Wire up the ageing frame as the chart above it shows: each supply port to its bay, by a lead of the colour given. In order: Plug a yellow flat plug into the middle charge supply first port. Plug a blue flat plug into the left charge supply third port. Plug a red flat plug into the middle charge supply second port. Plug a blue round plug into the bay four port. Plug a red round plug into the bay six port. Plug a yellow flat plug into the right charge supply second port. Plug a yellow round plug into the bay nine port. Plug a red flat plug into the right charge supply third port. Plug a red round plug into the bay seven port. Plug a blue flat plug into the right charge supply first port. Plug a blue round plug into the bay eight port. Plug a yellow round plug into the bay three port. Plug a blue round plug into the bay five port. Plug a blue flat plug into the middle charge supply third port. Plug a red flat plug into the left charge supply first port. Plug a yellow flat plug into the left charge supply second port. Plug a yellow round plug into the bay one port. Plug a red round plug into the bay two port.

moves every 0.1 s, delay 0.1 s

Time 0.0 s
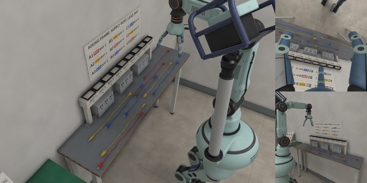C544 R545678518500600499433499426142t500418647i571541647m429541647e609624458

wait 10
B500499500
B501496501
B502493502
B504489504
B505486505
B506482506
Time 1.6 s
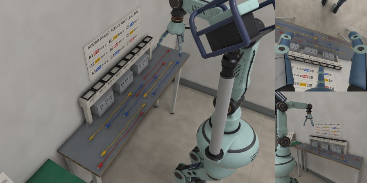C544 R546678520500600499433499426142t500418647i571541647m429541647e610624461

B506479506
B507476507
B508474508
B510471510
B511469510
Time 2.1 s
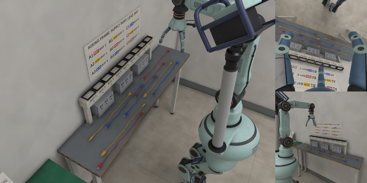C544 R550678531500600499435499424142t500418647i571541647m429541647e616624475

B511467511
B511466511
B511464511
B511463511
B512463512
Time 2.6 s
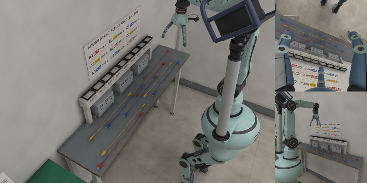C544 R555678547500600499439499421142t500418647i571541647m429541647e624624494

B513462513
B513462512
B512463512
B512463512
B511464511
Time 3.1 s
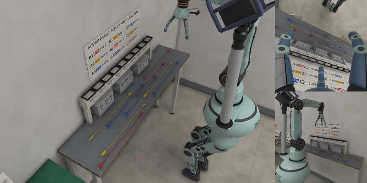C544 R560678565500600499443499418142t500418647i571541647m429541647e630624515

B511465511
B511466511
B510469510
B510471509
B509474508
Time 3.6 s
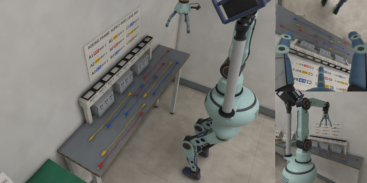C544 R563678581500600499446499416142t500418647i571541647m429541647e636624534

B507476508
B506479507
B506483505
B505486504
B503489504
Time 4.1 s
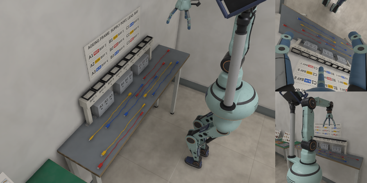C544 R565678591500600499448499415142t500418647i571541647m429541647e638624545

B502493503
B501496501
hold
hold
hold
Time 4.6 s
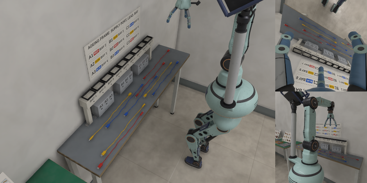C544 R565678593500600499449499414142t500418647i571541647m429541647e639624547

hold
R500494500t500505500i495497500m505497500
R499487499t500512500i490494500m510494500
R494482496499502502500i490494500m510494500
R488483490497504504500t500510499i491495499m509495499
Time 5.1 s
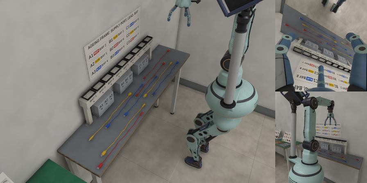C544 R564673592499600499448498415127t500428647i562536647m438536647e638624547

R478494481495506507500t500506500i491495500m509495500
R469506473492509510500t500505500i490495500m510495500
R465512468490512511500t500505500i490494500m510494500
R463513464488514511500t500507500i490494500m510494500
R464512464487515511500t500508500i490494500m510494500
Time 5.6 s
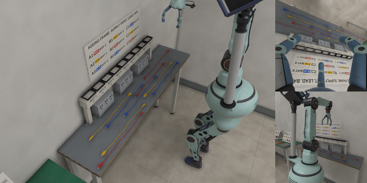C544 R547675577481597486434477428100t500438647i548528647m452528647e638624548

R465510464486516510500t500508500i490494500m510494500
R466509464484516509500t500508500i490494496m510494496
R467508464483517507500t500508500i490494492m510494492
R468506465482518506500t500509500i489494487m511494487
R469505467482518505500t500510498i490494489m510494489
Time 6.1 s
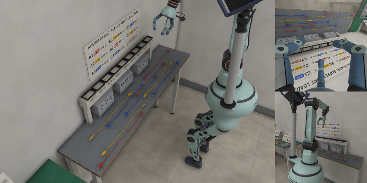C544 R528679557461587469421451462066t500450647i532518639m468518639e636624549

R470505469481519504500t500512493i490495493m510495493
R470504470480519503500t500512489i490495497m509495497
R471504472480520501500t500512488i490494499m510494499
R473504475480520500500t500511492i496497500m504497500
R474504477479520500500t500508496i496497500m504497500
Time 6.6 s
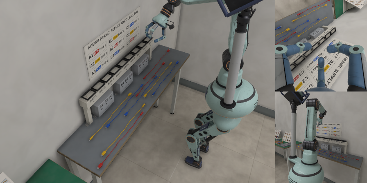C544 R511681541445572458418445512033t500469634i519511632m481511633e631625551

R473504479479521499500t500506499m503498500
R473505481479521497500t500505500m503499500
R475507483479521496500t500505500
R474508486478522496500t500503500
R475508489478522496500t500505498i495498497m504497497
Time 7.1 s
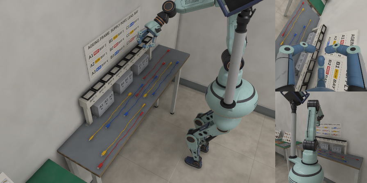C544 R497684531432559457430464562024t500477633i517509632m484510633e624626551

R476510491478522495500t500504500i499500500m500499500
R476512492478523494500t500504499i495498498m504497498
R477513495479523494500t500502501i502501502m498501502
R478514496478523494500i502501501
R479516498478524494500
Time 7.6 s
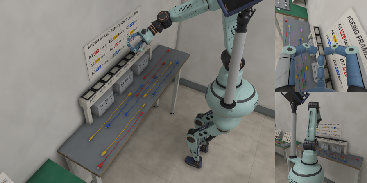C544 R483690527421552466462504593019t500482632i515509632m485508632e615628550

R481518500480523494500m499501500
R482520502479524493500
R483520503479524493500
R484522504480525494500
R486523504481525494500
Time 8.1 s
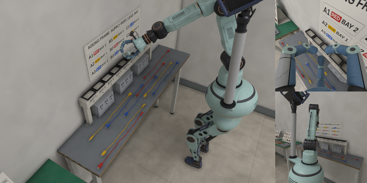C544 R474701529416552483508543590021t500482633i516510632m484509632e606632547

R488525505481525494500
R490525506482525495500
R492526507483526495500
R494528507483526495500
R496529507483526495500
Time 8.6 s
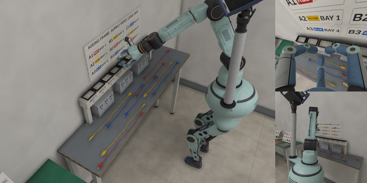C544 R469716533419559505551566555021t500482633i516510632m484509632e595637544

R498529506484527496500
R501530506485528496500
R503531506485528496500
R505530505486528497500
R507530504487528498500
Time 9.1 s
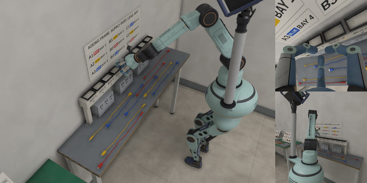C544 R470734537432569526571570500021t500482633i516510632m484509632e586644539

R509530503488528498500
R511530502489528497500
R512529500490529498500
R514529499491529498500
R516528497492529498500
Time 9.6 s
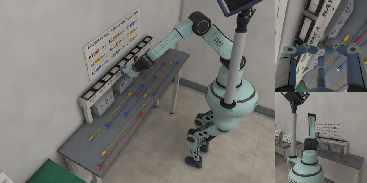C544 R477749539452577542561564453021t500482633i516510632m484509632e578651534

R517527495493529498500
R518526494494529499500
R519526492495529499500
R520525489496529499500
R520524487496529499500
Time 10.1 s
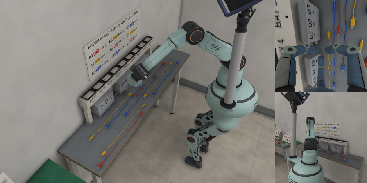C544 R488763535480583552526555421021t500482633i516510632m484509632e570662528

R520522486497529498500
R519522485498528498500
R512521489499524499500
R503521496500520499500
R488520509500512499500
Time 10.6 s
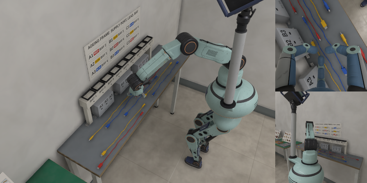C544 R497777528510585552482553417021t500482633i516510632m484509632e562678522

R478519517500506499500
R483512513
hold
hold
hold
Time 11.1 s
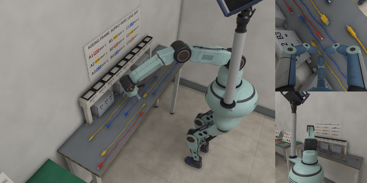C544 R491782533514585551478553418021t500482633i516510632m484509632e557689523

R486507511
R473514521
R475515521
R482510515
R490505507
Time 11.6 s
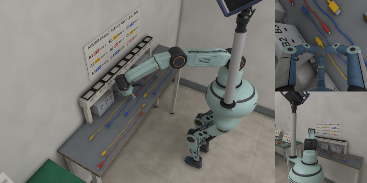C544 R482787541514585551478553418021t500482633i516510632m484509632e553704527

hold
hold
hold
R502512509500501500500
R504524517
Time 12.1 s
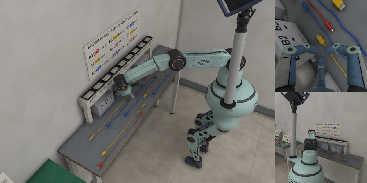C544 R481789543514585551478553418021t500482633i516510632m484509632e553706527

R504525515500501500500
R501518507
R500512503
R500508501t500505500i496497500m504498500
R500504500
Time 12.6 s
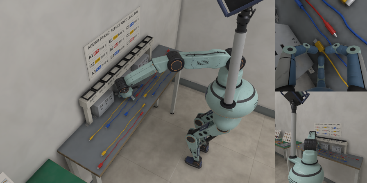C544 R482799547515585551477553418019t500483633i516509632m485509632e552710529

R500504500t500505500m504498500
R500505501t500504500i496499500m504498500
Rt500504500i495499500m504498500
Rt500504500m504498500
R499503502t500499500i500502501m504498500
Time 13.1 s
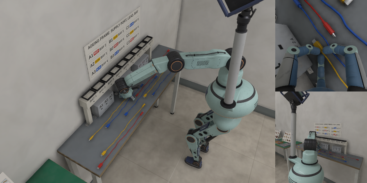C544 R482799547515585551477553418008t500489633i513505632m490506633e552711529

R499501502t500500499i499501500m501500500
R500498502t500504498i494498497m505497496
R500493502
R500490501t500504498i493497496m505497496
R500489500t500503498i494497496m505497496
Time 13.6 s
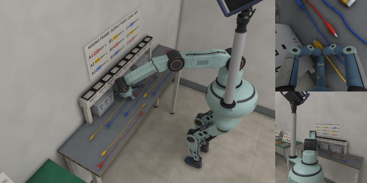C544 R482796548514585551477553418002t500492631i510505631m492504632e552708530

R500489499t500504498i494497496m506497496
R500492500i493497496m507497495
R500497500t500504498i492497495m508496495
Rt500504497i491496494m509496494
Rt500505497m510495493
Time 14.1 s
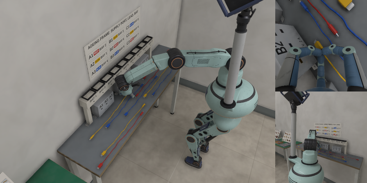C544 R482793547514585551477553418001t500493631i510504632m492504632e552706530

Ri490495493
Rt500506496i489495492m511494491
R501499499i488495492m512494491
R507496496t500507495i488494491m513493490
R515491492i487494490
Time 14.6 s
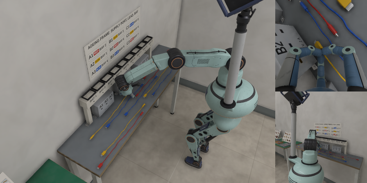C544 R483793547515585551477553418001t500494631i510504632m492504632e553703529

R523485487500499500500
R529481483500498500500t500509494i486493489m515492488
R526483485502493500500i485493488m515492487
R519487490503487499500t500510493i484493487m516491486
R508493496505481499500i483492486m517491485
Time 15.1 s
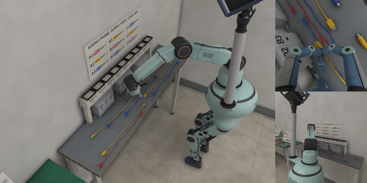C544 R495785540509584554484555418001t500494631i510504632m492504632e558685527

R500498501506476500500t500511492
R497500504506474501500i482491485m518490484
R497500505506474502500i483492485m518490485
R497501505506473503500t500510493i484492487m516491486
R497502505506474503500t500511492i483492485m518490484
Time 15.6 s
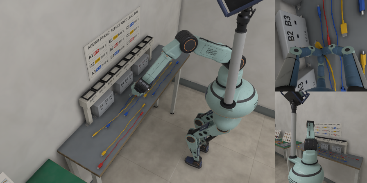C544 R494784542477576560524565427000t500494631i509504633m492504633e564672525

R497502505506474504500t500512490i481491483m520489482
R497503505505474504500
R497503505504473505500t500511492i482491485m518490484
R497503506504474505500t500513490i481490483m520489482
R497503506503475505500
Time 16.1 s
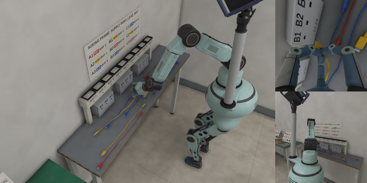C544 R491785545444568547549573452000t500494631i509504633m492504633e567666531

R495503507502476506500
R491502508501482505500
R487502509501488503500
R487501508501494501500
R490500507t500510493i485493487m516491487
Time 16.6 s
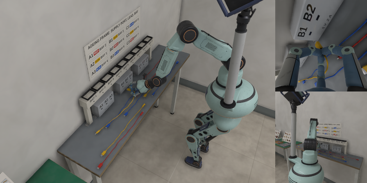C544 R486786548429563530556577469000t500495631i509504633m493504633e566667539

R494499503t500509493i486493488
R498499501
Rm515491487
Ri485493488
hold
R499500499 B500499500
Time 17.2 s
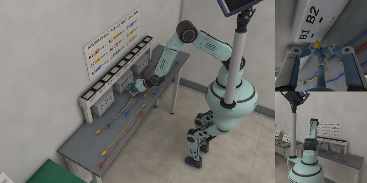C544 R484786549428563530555577470000t500495632i509504633m493504633e565667540

R499500497 B500497500
R498500495 B500495500
R497500494 B501493500
R496500492 B501491500
R495500491 B501489501
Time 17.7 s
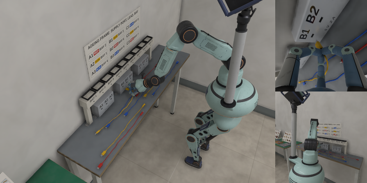C544 R484786549428563530555578470000t500495632i509504633m493504633e566668541

R495500490 B501488501
R495500489 B501486500
R494500488 B501486500
R493499487 B501485500
R493499486 B501484501
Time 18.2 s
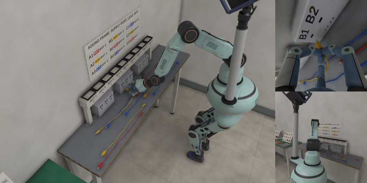C544 R484786549428563530556577470000t500495632i509504633m493504633e569669543

R494500487 B501484501
R494500487 B501485500
R493500487 B501486500
R493500488 B501486501
R495500489 B501487501
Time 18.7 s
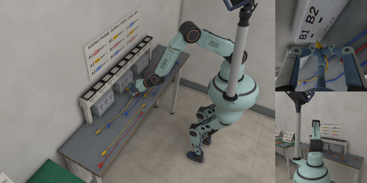C544 R484786549428563530556577470000t500494632i509504633m493504633e572671546

R496499491 B501489500
R496500492 B500491500
R496501492 B500492500
R497500494 B500494500
R499499497 B501496500
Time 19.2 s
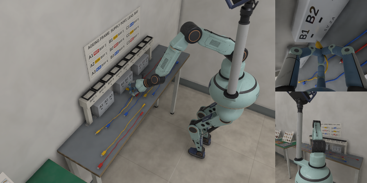C544 R485786549428563530556577470000t500494632i509504633m493504633e574673548

R499500498
hold
hold
hold
hold
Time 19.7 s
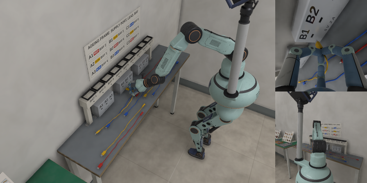C544 R484786549428563530556577470000t500494632i509504633m493504633e574673549

R498501502500502505500
R496501503499505510500
R496502503498506512500t500510493i485492487m516491487
R496501503499505511500t500509493i485493488m515491487
R496500502500503507500
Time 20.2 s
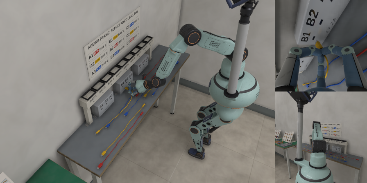C544 R483786551423555533544583466000t500495632i509504633m493504633e573677547

R496500502
R496500502
R495500503
R494501504
R494501504
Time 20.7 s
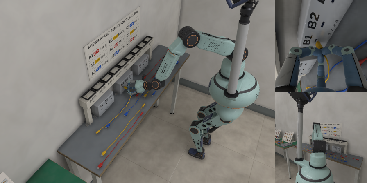C544 R480786552421550535538586465000t500495632i509504633m493504633e571680547

R493500504t500510493i485492487m516491486
R492499505t500511492i483491485m518490485
R492499505t500512490i481490483m520489482
R492499505t500512490i480489482m520488481
R498501502
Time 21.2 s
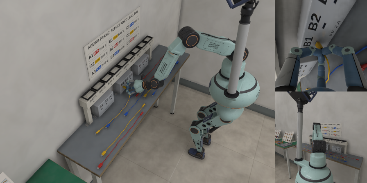C544 R478786553421550535538585465000t500495631i509505633m493505633e571680548

R502500499
R503501499
Rt500511491i482490484m519489483
R502500499t500512490i481490482m520488482
Rt500513489i480490481m521488480
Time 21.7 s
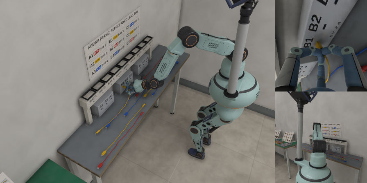C544 R479786553421550536538586465000t500495632i509504634m493504633e571680548

Rm520488481
Rt500507493i486493487m514492487
R501500499t500496499i498500495m502499495
Rt500487502i506505499m493504499
Rt500487502i508506499m491506499
Rt500491501i509507501m490507501
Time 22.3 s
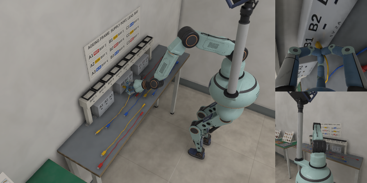C544 R479786553421550535538586465007t500488632i511505631m490505631e571680548

R500500500i504503501m495504501
Ri501501501m498501501
hold
Rm501499500
hold
R502499499
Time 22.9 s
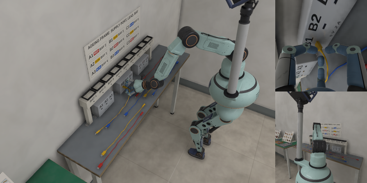C544 R479786553421550535538586465021t500482632i516510633m484509633e571680548

R505498498
R510493495
R515488491
R523482487
R530478484
